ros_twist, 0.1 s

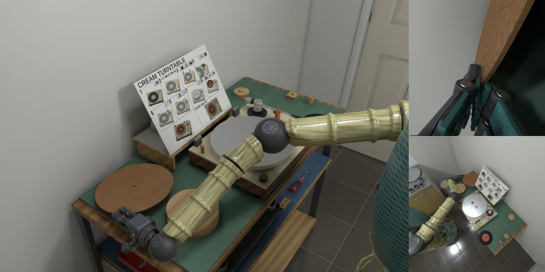R 905 339 55, 96 -22 -16, -16 3 -99, 2. Base. Camera 189 917 1042, 43 -67 -60, -84 -54 -1

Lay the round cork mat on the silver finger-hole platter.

twist: {linear: {x: 0.001, y: 0.000, z: 0.005}, angular: {x: 0.00, y: 0.00, z: 0.00}}
gripper: {position: 0.000}
cmd_vel: {linear: {x: 0.000, y: 0.000}, angular: {z: 0.00}}
